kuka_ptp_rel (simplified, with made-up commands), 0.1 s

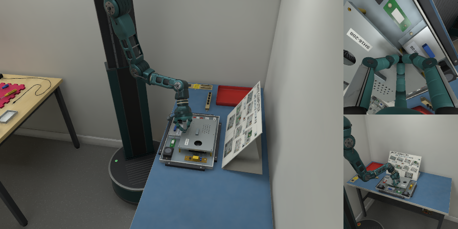R joints -39 9 82 -32 -67 -123, 422 210 70, 0 0 -100, -98 19 0, 7, tips 0 -13 151, 10 6 151, -9 5 151. Torso joints 825. Base. Camera 1478 -144 1043, -76 21 -62, 30 95 -5

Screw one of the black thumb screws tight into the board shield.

PTP_REL {A1 -0.61, A2 0.79, A3 -1.12, A4 -1.62, A5 -2.61, A6 4.29}
GRIP(6.7)
